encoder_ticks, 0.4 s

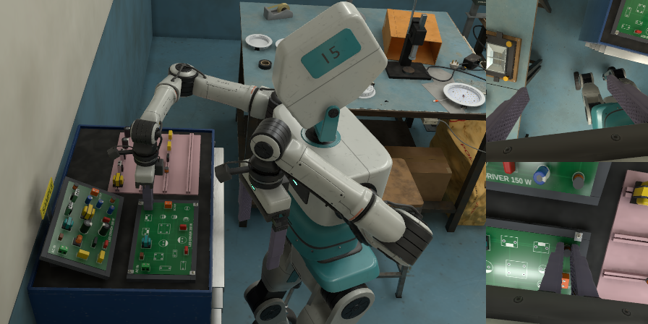R joints 96 43 -89 99 -85 94 78, 471 -202 27, 0 0 -100, -38 -93 0, 11. L joints 151 44 -110 88 -47 115 -134, 364 259 322, 0 0 -100, 0 -100 0, 128. Torso joints 377. Base. Camera 763 949 1202, -34 -68 -65, -91 40 7
3140,2541,1033,3177,1082,3119,2940,11,3769,2545,793,3051,1517,3355,529,128,377,0,0,2048

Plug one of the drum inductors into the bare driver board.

3139,2542,1032,3179,1080,3116,2942,22,3769,2545,794,3051,1517,3355,529,128,377,0,0,2048
